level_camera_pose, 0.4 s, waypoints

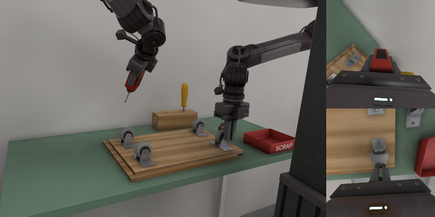R 236 307 831, 0 100 0, 89 0 46, 8. L -92 124 887, -31 71 64, 39 -52 76, 42. Base. Camera 371, 1 25 97, 100 -4 0
R559577458500600500589500546008 L477531472469571564539448576042 B500500500

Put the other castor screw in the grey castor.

R559579458500600500589500546000 L477531472469570564539448576032
